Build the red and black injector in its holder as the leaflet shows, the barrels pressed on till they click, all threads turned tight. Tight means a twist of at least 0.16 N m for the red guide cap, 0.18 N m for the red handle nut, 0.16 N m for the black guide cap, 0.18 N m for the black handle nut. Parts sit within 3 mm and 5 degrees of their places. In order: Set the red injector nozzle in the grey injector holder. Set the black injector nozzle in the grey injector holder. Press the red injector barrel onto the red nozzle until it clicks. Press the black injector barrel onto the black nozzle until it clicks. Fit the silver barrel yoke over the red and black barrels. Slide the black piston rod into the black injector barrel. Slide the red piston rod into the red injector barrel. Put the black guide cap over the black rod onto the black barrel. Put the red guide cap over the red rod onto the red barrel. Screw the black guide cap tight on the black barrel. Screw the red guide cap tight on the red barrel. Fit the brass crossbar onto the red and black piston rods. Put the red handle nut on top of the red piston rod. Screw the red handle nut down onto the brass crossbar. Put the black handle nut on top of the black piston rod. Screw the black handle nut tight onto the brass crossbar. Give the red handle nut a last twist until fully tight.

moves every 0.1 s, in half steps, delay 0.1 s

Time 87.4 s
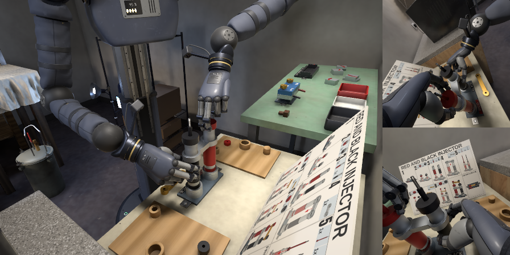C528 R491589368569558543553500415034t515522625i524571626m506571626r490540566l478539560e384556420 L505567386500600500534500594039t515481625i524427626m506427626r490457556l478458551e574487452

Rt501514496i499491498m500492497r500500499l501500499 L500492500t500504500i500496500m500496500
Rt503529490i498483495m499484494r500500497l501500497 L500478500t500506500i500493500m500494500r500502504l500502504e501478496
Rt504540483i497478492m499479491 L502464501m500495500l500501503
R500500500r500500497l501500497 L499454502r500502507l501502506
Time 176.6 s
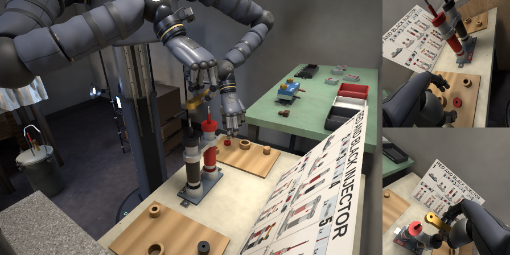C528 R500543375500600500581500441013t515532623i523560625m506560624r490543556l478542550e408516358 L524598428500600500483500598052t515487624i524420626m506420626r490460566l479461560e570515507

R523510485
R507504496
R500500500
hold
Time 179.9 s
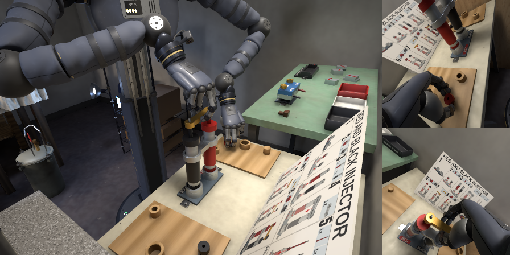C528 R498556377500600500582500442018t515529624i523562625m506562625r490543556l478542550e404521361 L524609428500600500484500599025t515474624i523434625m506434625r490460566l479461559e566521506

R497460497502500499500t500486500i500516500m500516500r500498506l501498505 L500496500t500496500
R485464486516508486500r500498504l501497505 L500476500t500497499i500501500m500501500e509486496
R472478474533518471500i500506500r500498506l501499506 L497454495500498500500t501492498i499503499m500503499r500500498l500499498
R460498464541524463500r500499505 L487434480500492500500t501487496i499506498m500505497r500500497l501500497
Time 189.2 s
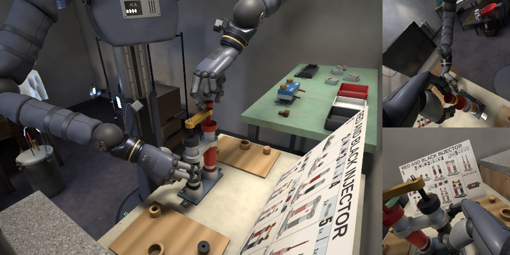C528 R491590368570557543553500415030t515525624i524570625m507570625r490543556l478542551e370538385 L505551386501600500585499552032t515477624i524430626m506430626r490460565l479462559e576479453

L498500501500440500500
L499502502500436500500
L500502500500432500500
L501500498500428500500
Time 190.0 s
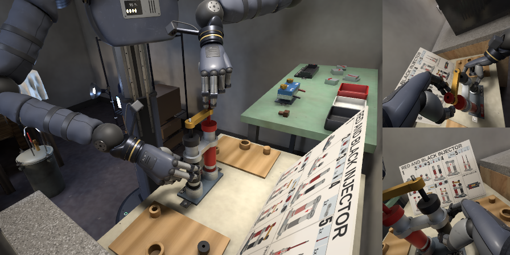C528 R491590368570557543553500415030t515525624i524570625m507570625r490543556l478542551e370538385 L504551387499600500487500599032t515477624i524430626m506430626r490460566l478461560e574490452

L499500498501418498500
L501500498502464499500
L502502501502492499500
L502502501
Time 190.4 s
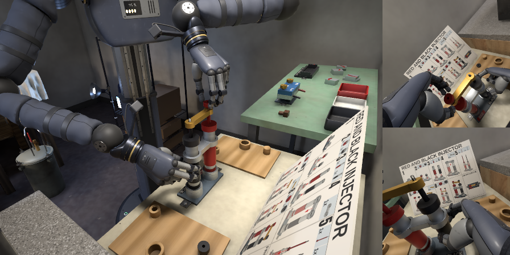C528 R491590368570557543553500415030t515525624i524570625m507570625r490543556l478542551e370538385 L504551387500600500443500582032t515477624i524430626m506430626r490460566l478461560e565498440

Lt500499500i500502500m500501500
Lt500495500i500506500m500506500
L500500500
Lt500495500i500506500m500506500
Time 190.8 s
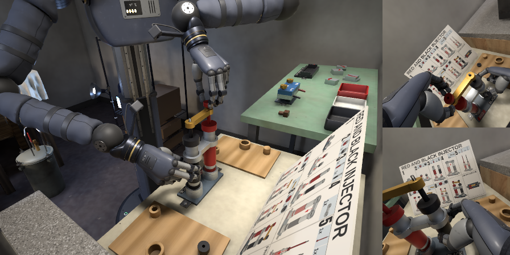C528 R491590368570557543553500415030t515525624i524570625m507570625r490543556l478542551e370538385 L504551387500600500443500582029t515476624i524432626m506431626r490460566l478461560e564498439

Lt500496500m500504500
Lt500492498i499505498m500504498
Lt502477492i498512496m499511495r500499498l501500498
Lt504464484i497518493m499517491r500500497
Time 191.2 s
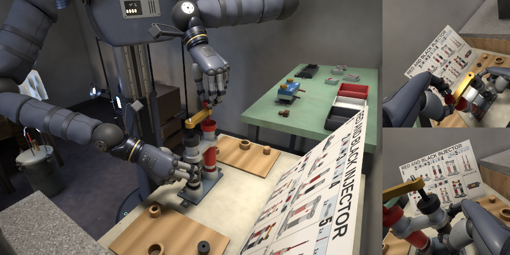C528 R491590368570557543553500415030t515525624i524570625m507570625r490543556l478542551e370538385 L504551387500600500443500582021t515472624i524436626m507436625r490460566l478461560e564498439

Lt504464484i497519493m499517492r500500497l501500497
Lt504464483i497521492m499519491r500500497
Lt504465484r500500497l500500498
Lt503467485i497520492m499517492r500500497l500500498
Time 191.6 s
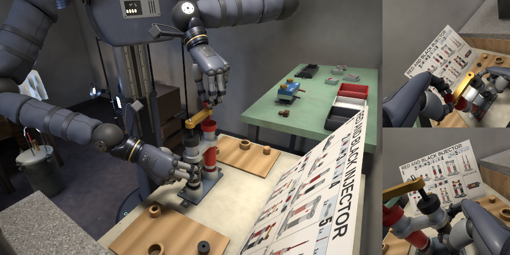C528 R491590368570557543553500415030t515525624i524570625m507570625r490543556l478542551e370538385 L504551387500600500443500582017t516469624i524437625m506437625r490460562l479461556e564498439

Lt503471488i496517494m500515494r500500497l500500498
L500504500t502475490i497514495m500512495l500499498
L500508500t502478493i497513496m501511496r500499497l500499498
L502510501500528500500t501481494i498511497m500510496l500499498e519486522
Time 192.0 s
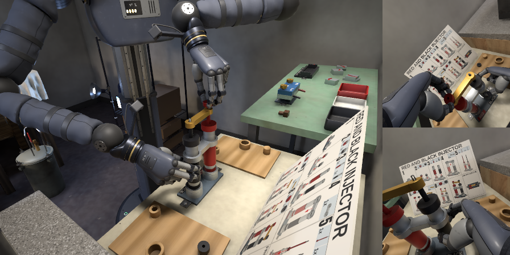C528 R491590368570557543553500415030t515525624i524570625m507570625r490543556l478542551e370538385 L504551387500600500443500582018t516470624i524437625m506437625r490460559l479460554e564498439

L502510501502574501500t501483495m500509497l500499498e547462556
L504510501502602501500t500484495i498510497m500508497r499499499e556452577
L505510503502610501500t500482494i498511497l500499499e551448578
L503510503501602502500t501478492i498512496m500510496r500498499e533444554
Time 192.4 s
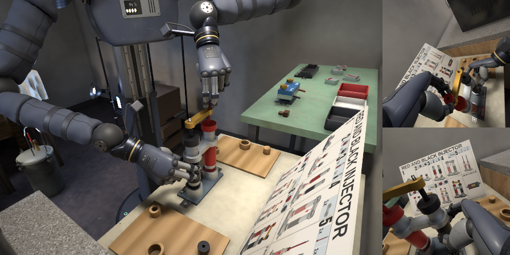C528 R491590368570557543553500415030t515525624i524570625m507570625r490543556l478542551e370538385 L504551387501600500486500599018t516471624i524437626m506438625r490459557l478459552e572491449

L502508501501588502500t501475491i498514495m499511495e519438528
L504508499502578501500t501473490i497515495m499512495e505438503
Re504498501 L504508499499568502500t502472489e496442491
L504508499499560502500i497515495m500512495e492454483
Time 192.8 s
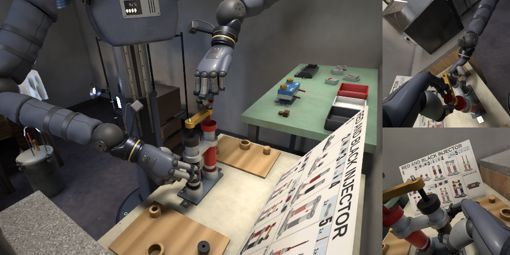C528 R491590368570557543553500415030t515525624i524570625m507570625r490543556l478542551e370538385 L504551387501600501557499582018t516470624i524437625m505438624r490457556l478458551e576478455

L504508499500556500500t501472489i498516494e492480483
L505508497500554500500e492500483
L502508499502560501500
L502508499502570501500t501474490i497515495
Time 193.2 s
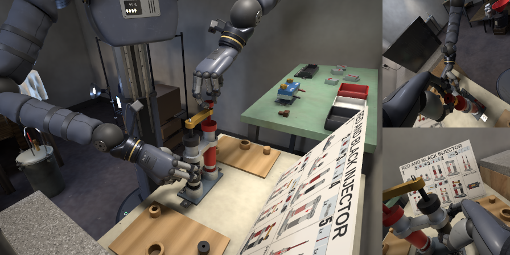C528 R491590368570557543553500415030t515525624i524570625m507570625r490543556l478542551e370538385 L505551386501600500586500551017t516470624i525437625m505438624r490457556l478458551e575472452

L502508499502578501500t500475491i497514495m500511496
L501508498500590500500e472536449
Re502500499 L501508498500602500500t500476491i497513495m500510496e459526431
L499508498502608501500t500477492i497513496e447522421
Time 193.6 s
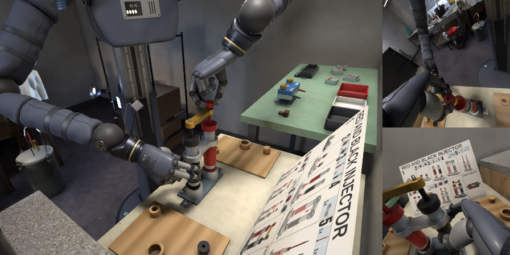C528 R491590368570557543553500415030t515525624i524570625m507570625r490543556l478542551e370539385 L505551386500600499600499491017t516470624i524437625m505438625r490457556l478458551e571480445

L499508498502612501500e438514421
L499508498502612501500t500476491e430508421
L499508498501612498500i498514495e430498429
L498508499501612498500e432494438
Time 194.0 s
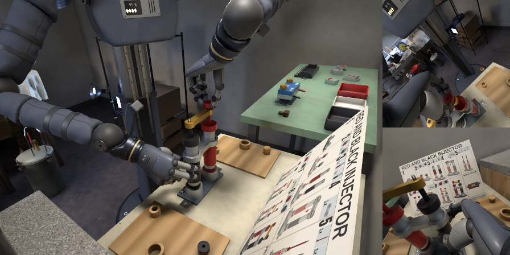C528 R491590368570557543553500415030t515525624i524570625m507570625r490543556l478542551e370538385 L504551386499600500560500420018t516470624i524437626m505438625r490457556l478458551e559483428

L499508498501612498500e435488447
L501508498500610500500t501475491i497515495m500511496e445484458
L500508500500610500500t501474490e456484470
L500506500501578498500
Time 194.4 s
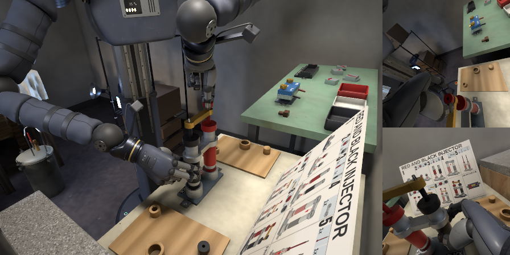C528 R491590368570557543553500415030t515525624i524570625m507570625r490543556l478542551e371537385 L504552386500600500481499402018t516470624i524437625m505438625r490457556l478458551e546480417

L500506500502534499500
hold
Lt500475491
hold
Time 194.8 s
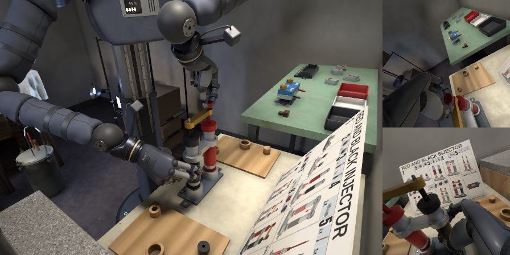C528 R491590368570557543553500415030t515525624i524570625m507570625r490543556l478542551e371537385 L504551386500600500457501410018t516470624i523437625m505438625r490457556l478458551e542478415

Le503518503
Le507534506
Lt500476492i498515495e508538508
hold
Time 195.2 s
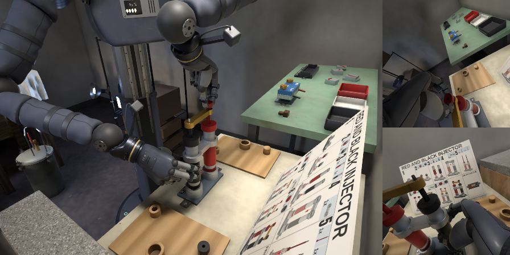C528 R491590368570557543553500415030t515525624i524570625m507570625r490543556l478542551e370538385 L504551386500600501457501410018t515470624i523437625m505437625r490457556l478458551e543482416

hold
Lt500477491i498513495m501510496
Rt502534487i497480494m499483494 Lt500478492m501509496
Lt500479493i498512496m500509497
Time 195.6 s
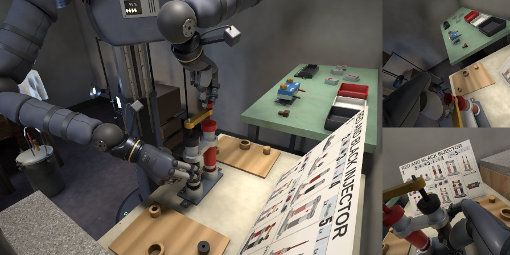C528 R491590368570557543553500415030t515525624i524570625m507570625r490543556l478542551e370538385 L504551386500600500457501410018t515471624i524438625m506438625r490457556l478458551e543484416

Lt501475491i497514495m500510496
L501504498t500487496i499507498m500505498
L501500498t501500500i501500500m500501500
L501498498500476500500t500502500i500499500m500499500e504484501
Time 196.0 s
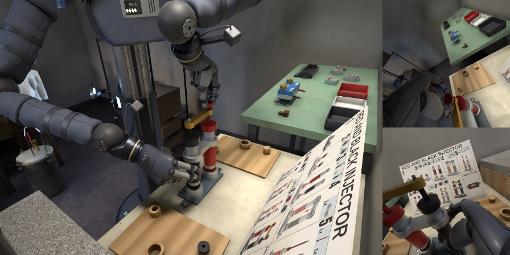C528 R491590368570557543553500415030t515525624i524570625m506570625r490543556l478542551e370538385 L504551386500600500457501410018t514471624i524437625m507437625r490457556l478458551e543484416

L501498498498430499500t500502500i499497500m500498500e518492511
L502500499498400499500t500503500i499496500m500497500e536510526
L504502499499392502500t500504500i500495500m500495500r500501502l500501501
L504500499499390502500i500496500r500503503l501502505e556516546
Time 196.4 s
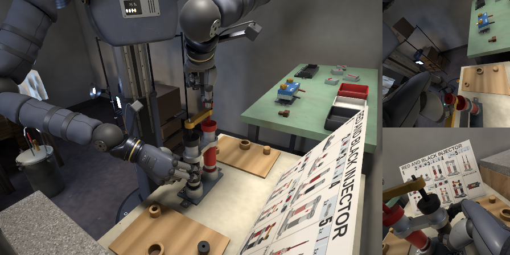C528 R491590368570557543553500415030t515525624i524570625m506570625r490543556l478542551e370538385 L504551386501600500511500401026t514474624i524433625m506434625r490457556l478458551e547484419

L504500501499390502500m500497500r500502506l500501503
L504500501500392500500t501500500r500501504l501502503
L504500501500392500500l501502503
L503500503499390502500r500500502e564498584
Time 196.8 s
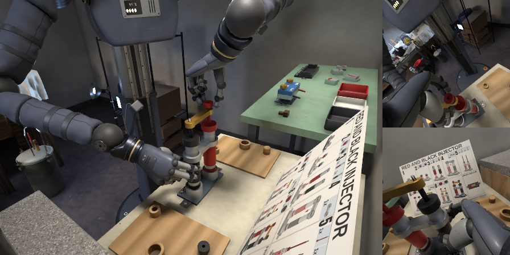C528 R491590368570557543553500415030t515525624i524570625m506570625r490543556l478542551e370538385 L505551386501600500581499442032t515477624i524430625m507430625r490460561l479461555e560487431

L503500503499390502500l500500502
L501500502498398499500r500500502
L499500502498410499500r500500502l500500501
L499500502498418499500r500500502l500500502e525466546
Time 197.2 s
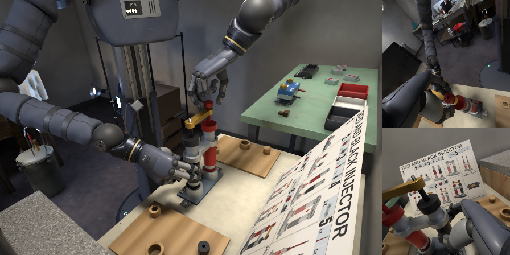C528 R491590368570557543553500415030t515525624i524570625m506570625r490543556l478542551e370538385 L505551386501600500598499518032t515477624i524430625m507430625r490460564l479461558e573486448

L500500500499426502500r500500502
L500500500499436502500
L499502502500442500500e504474509
L498500501500442500500
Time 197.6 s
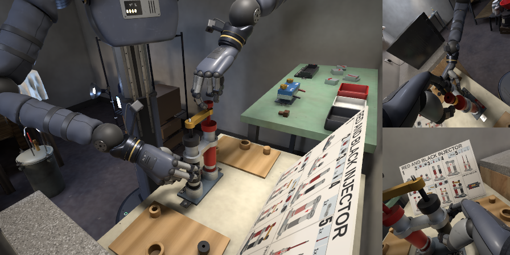C528 R491590368570557543553500415030t515525624i524570625m506570625r490543556l478542551e370538385 L505551387500600500575500566032t515477624i524430625m507430625r490460566l478461560e577479456

L498500501500438500500
L500502500500432500500
L502500499500426500500
L501500498500412500500e482546468
